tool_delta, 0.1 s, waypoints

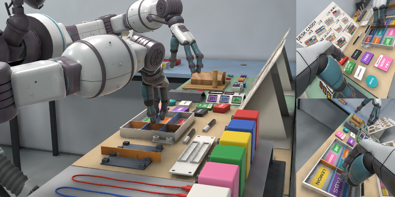R 17 348 1224, 3 100 6, 36 -6 93, 16, tips 22 40 153, 29 77 155, 6 76 155. L 134 252 1585, 0 100 1, -57 -1 82, 119, tips 21 14 152, 30 -130 154, 6 -130 154. Base. Camera 406, 0 23 97, 100 2 0

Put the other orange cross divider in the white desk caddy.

R499416475499501500501t500500500i500500500m500500500 L500501499 B500499500
